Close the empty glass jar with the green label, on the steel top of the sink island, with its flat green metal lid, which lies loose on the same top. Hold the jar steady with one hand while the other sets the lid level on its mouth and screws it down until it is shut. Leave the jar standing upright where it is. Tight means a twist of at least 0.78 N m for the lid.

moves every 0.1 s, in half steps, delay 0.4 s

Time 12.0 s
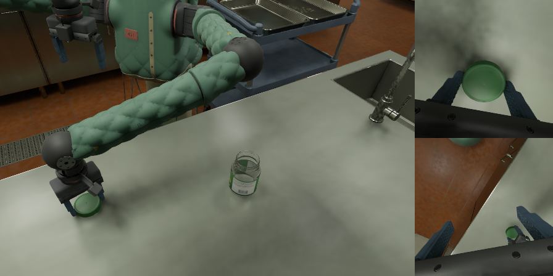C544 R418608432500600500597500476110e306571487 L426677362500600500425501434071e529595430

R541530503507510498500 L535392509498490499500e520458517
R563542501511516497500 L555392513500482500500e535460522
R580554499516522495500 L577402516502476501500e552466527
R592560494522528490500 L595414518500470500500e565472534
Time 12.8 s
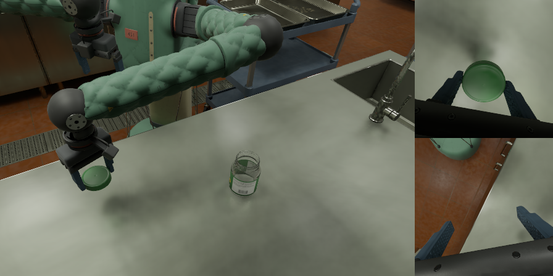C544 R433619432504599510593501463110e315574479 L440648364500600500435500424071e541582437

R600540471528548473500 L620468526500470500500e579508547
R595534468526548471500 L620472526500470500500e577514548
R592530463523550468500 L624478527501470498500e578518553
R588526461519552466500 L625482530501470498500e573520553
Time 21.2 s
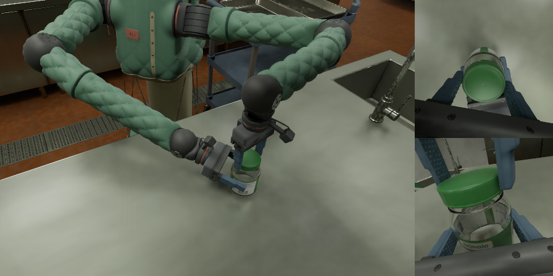C544 R539664381590521462461500408081e381609454 L535648382500600500423500436071e609600485

L499506504499580502500
L499504504499580502500
L501506504500582500500
L499506504500582500500
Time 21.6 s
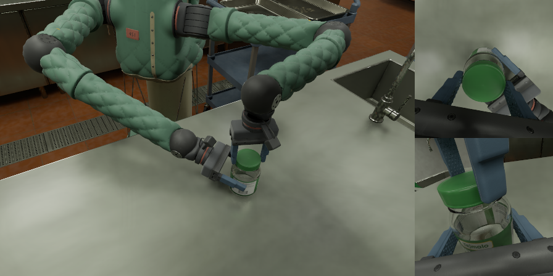C544 R539664381590521462461500408081e381610454 L535648382500600500401500487071e609602485

L501506504502580501500
L501506504502580501500
L501506504500578500500
L501506504502578501500
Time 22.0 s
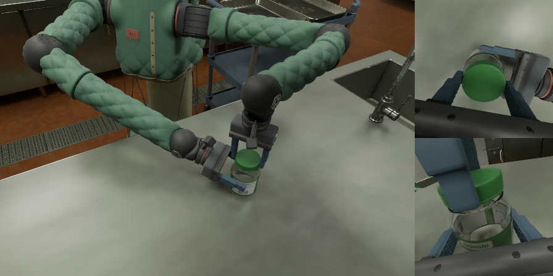C544 R539664381590521462461500408081e381610454 L535648382500600499413501549071e609604485

L501506504502578501500
L501506504500580500500
L501506504501580498500
L501506503501580498500
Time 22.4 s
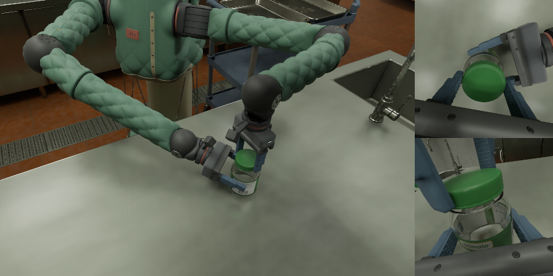C544 R539664381590521462461500408081e381610454 L535648382500600499453501588071e609606485

L501506503501580498500
L501506503501580498500
L501506504501578498500
L501506504501578498500
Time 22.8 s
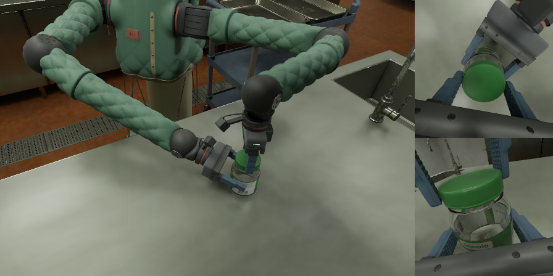C544 R539664381590521462461500408081e381610454 L535649383500600499508501600071e609607484

L499506504501574498500
L499506504501568498500
L499506504500560500500
L499506502500550500500
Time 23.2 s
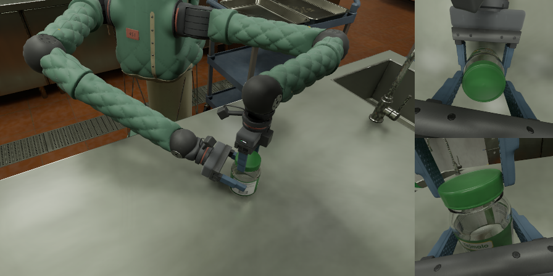C544 R539664381590521462461500408081e381610454 L535649383499600500560501580071e609609484

L501506503501544498500
L501506504500538500500
L501506504500534500500
L501506504501532498500
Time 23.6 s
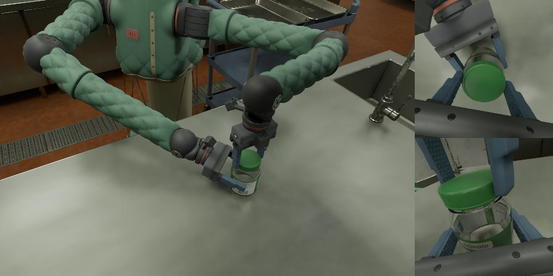C544 R539664381590521462461500408081e381610454 L535649383499600500587501550071e609610484

L501508504501528498500
L501508504500520500500
hold
hold
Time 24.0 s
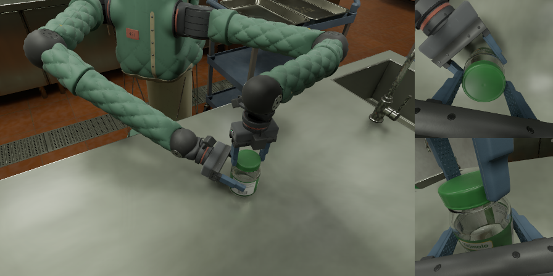C544 R539664380590520460460500409081e383606454 L535649382499600500597501524071e609610484

L502504507503504499500
R501496509500494500529 L502502507503498499521
hold
hold
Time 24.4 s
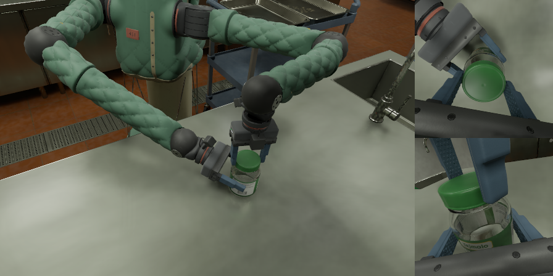C544 R539664380589521460459500409080e384604454 L535649382499600499599501517071e609611484

R501490511
R498492512 L496490505
R492494512 L497482503
R481494515 L497470501
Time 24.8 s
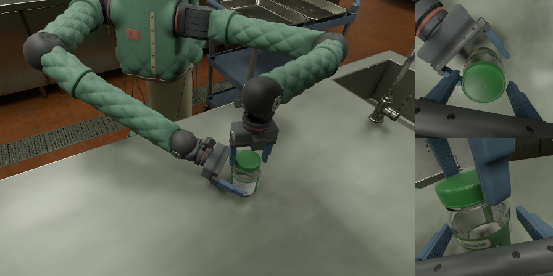C544 R539665380590521461460500408110e382608454 L535650382500600500598500519091e609611484

R462492521 L497446501
R443488528 L497422501500500500518
R428478533 L497400503e485474482
R423472538 L497396503e483466482
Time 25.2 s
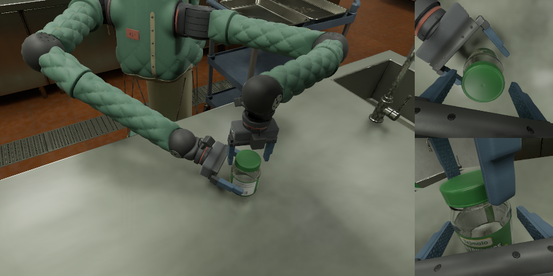C544 R538664381590521462461500408109e380609454 L535648383500600500598500518092e609611484

R423462538 L497414501
R430458534e437472513 L499446502
R448464525e453484510 L499474502
R469472517
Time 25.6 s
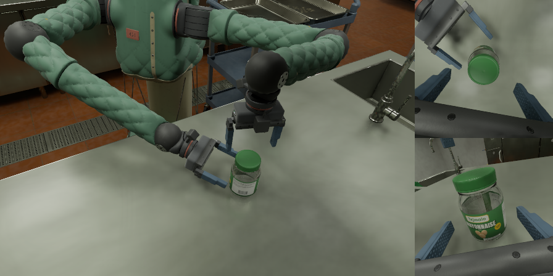C544 R525662386590521462461500408109e371601455 L535631383499600500598501518110e608607482

R486486510
L499498502
hold
hold
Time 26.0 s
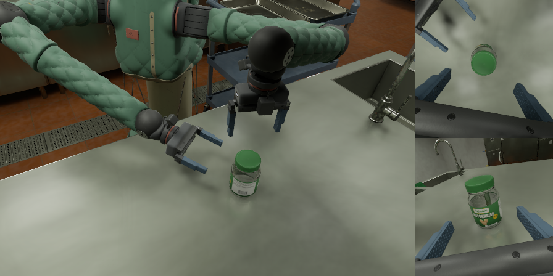C544 R512655392590521462461500408109e358589459 L535622383500600500598500518110e606603481

hold
hold
hold
R502496507 L501496504
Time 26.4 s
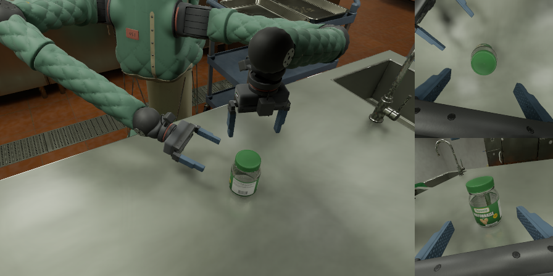C544 R511654392590521462461500408109e356588460 L535622382500600500598500518110e606603481

hold
hold
hold
hold
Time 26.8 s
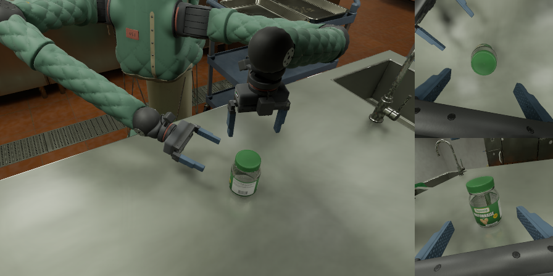C544 R511654392590521462461500408109e356588459 L535622382500600500598500518110e606603481

hold
hold
hold
hold
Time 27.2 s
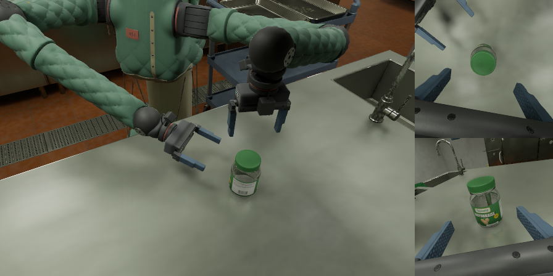C544 R511654393590521462461500408109e356588460 L535622383500600500598500518110e606603481

hold
hold
hold
hold
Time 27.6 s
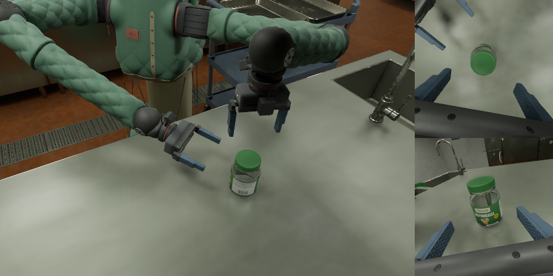C544 R511654393590521462461500408109e356588460 L535622383500600500598500518110e606603481

hold
hold
hold
hold
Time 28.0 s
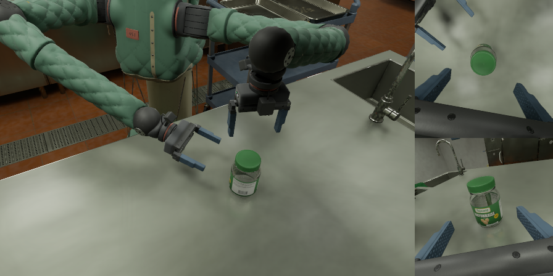C544 R511654393590521462461500408109e356588460 L535622383500600500598500518110e606603481

hold
hold
hold
hold
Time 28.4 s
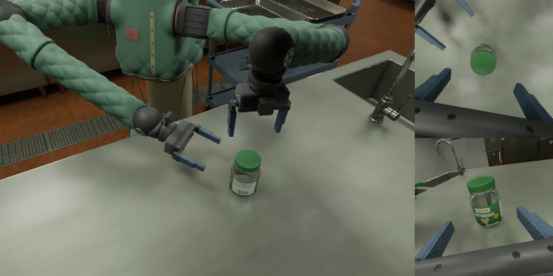C544 R511654393590521462461500408109e356588460 L535622383500600500598500518110e606603481

done
